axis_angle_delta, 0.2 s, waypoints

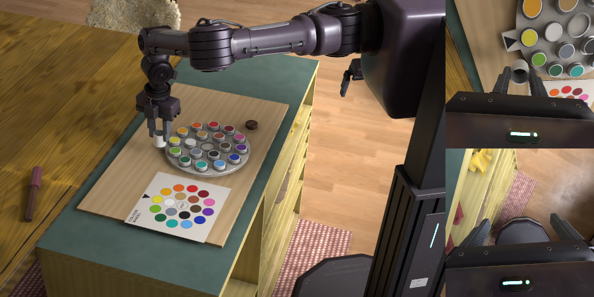R 375 -25 86, 27 1 -96, 1 -100 -1, 110. L 253 606 88, 0 1 -100, -62 -79 -1, 33. Base. Camera -1139 719 1100, 78 -16 -61, -19 -98 2

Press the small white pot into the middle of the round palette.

right position: 0.0 0.0 0.0; rotation: -0.29 0.96 0.04 0.8
left position: 0.0 -8.7 0.2; rotation: -0.71 0.70 -0.01 0.2; gripper: 2.4
base: 0.0 0.0 0.0
